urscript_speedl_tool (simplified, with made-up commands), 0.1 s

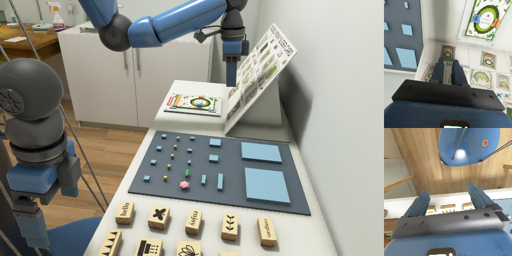R -214 357 304, -8 100 0, 6 0 100, 94. L 129 281 750, 9 100 0, 15 -2 99, 22. Base. Camera 1226, 2 52 86, 100 -4 0

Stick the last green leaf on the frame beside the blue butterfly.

right: speedl(in_tool([0.000, 0.000, 0.000, 0.00, 0.00, 0.00]), a=5)
right: rq_move(0)
left: speedl(in_tool([-0.011, -0.126, -0.029, 0.03, -0.04, -0.67]), a=5)
left: rq_move(196)
set_base([0.000, 0.000, 0.00])
